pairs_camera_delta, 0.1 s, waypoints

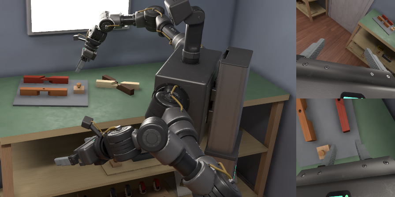R -350 -153 2324, -51 79 33, -9 -43 90, 52. L -208 149 1307, -71 17 68, 59 -40 71, 110. Base. Camera 983, 8 -90 -43

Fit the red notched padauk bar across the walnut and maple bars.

R: position x=-91 y=+2 z=-1 rotation rx=+0.1 ry=-0.2 rz=+0.3 | L: position x=+0 y=+1 z=+0 | base forward=+0 left=+0 turn_left=+0.1
